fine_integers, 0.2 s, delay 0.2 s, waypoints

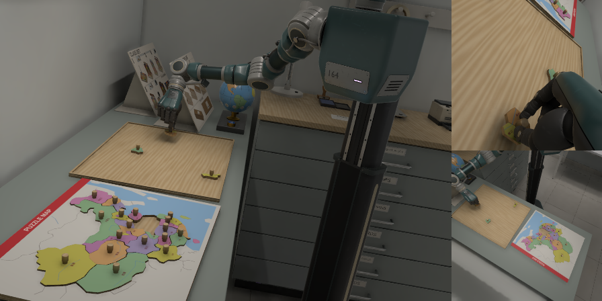R 175 -632 62, 1 0 -100, 76 65 0, 1, tips 15 35 125, 16 58 126, 7 44 68, -9 40 61, -21 39 55. Base. Camera 1080 677 564, -63 -70 -33, -76 63 14
17473,-63157,6174,13161,28449,-35,94,1502,3484,12461,1569,5798,12610,667,4357,6814,-944,4005,6071,-2065,3929,5506,0,0,0

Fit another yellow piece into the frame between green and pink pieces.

20841,-58589,7905,13063,28560,-117,0,1595,4317,12240,1682,4912,12308,667,4357,6514,-951,4013,5919,-2065,4029,5306,68,72,2
